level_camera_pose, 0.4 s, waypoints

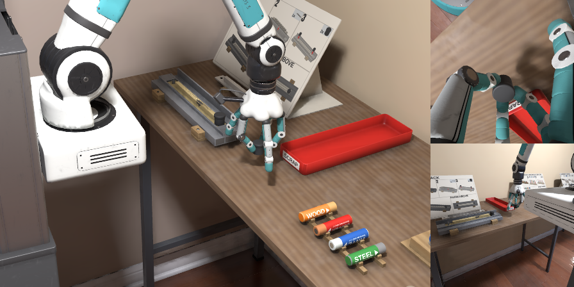R 122 876 1459, -1 100 1, 87 0 49, 21, tips 0 -17 145, 89 -29 145, 12 16 146, -10 15 145, -89 -29 145. Camera 1812, 1 51 86, 100 -2 0
R531719615499600501587500549021t500500500i500500500m500500500r500500500l500500500

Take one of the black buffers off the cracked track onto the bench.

R532732613500600500587500549006t500523485i499500500m485481485r514484488
